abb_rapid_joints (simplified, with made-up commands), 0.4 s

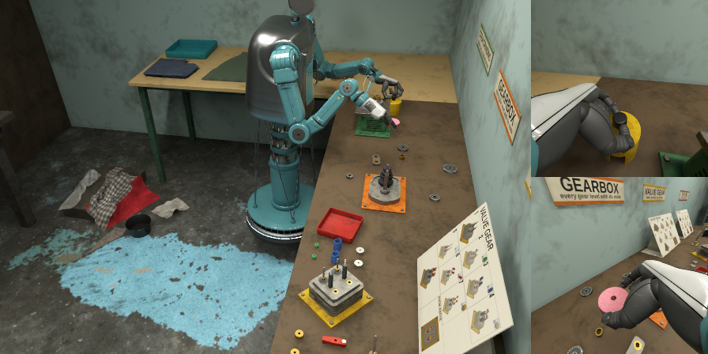R joints 18 13 0 132 -7 -92 80, 517 -302 195, 63 31 -71, 43 -90 -1, 34, tips 16 13 124, 14 79 125, 6 45 62. L joints 16 24 -19 113 14 -60 72, 535 169 74, 31 -58 -76, -88 -47 0, 13, tips 18 -27 107, 18 -65 108, 6 -45 63. Torso joints 307. Base. Camera 458 -1973 1086, -23 78 -58, 97 24 -5
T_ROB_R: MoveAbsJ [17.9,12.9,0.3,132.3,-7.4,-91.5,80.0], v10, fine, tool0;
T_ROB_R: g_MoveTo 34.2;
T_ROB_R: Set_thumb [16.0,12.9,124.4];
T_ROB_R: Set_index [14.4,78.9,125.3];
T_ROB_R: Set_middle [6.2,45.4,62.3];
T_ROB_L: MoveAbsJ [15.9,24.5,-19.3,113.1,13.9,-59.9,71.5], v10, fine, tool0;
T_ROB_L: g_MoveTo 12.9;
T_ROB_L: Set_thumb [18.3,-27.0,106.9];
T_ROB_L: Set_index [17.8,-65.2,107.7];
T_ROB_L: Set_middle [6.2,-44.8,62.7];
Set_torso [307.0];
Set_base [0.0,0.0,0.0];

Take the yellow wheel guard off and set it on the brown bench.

T_ROB_R: MoveAbsJ [17.9,12.9,0.3,132.3,-7.4,-91.6,80.0], v10, fine, tool0;
T_ROB_R: g_MoveTo 19.3;
T_ROB_R: Set_thumb [16.8,31.9,121.4];
T_ROB_R: Set_index [16.5,59.2,121.5];
T_ROB_R: Set_middle [6.2,45.0,62.6];
T_ROB_L: MoveAbsJ [20.0,26.8,-18.4,117.6,21.1,-66.1,69.4], v150, fine, tool0;
T_ROB_L: g_MoveTo 24.9;
T_ROB_L: Set_thumb [17.1,-18.1,106.9];
T_ROB_L: Set_index [16.6,-75.5,107.7];
T_ROB_L: Set_middle [6.2,-43.8,68.7];
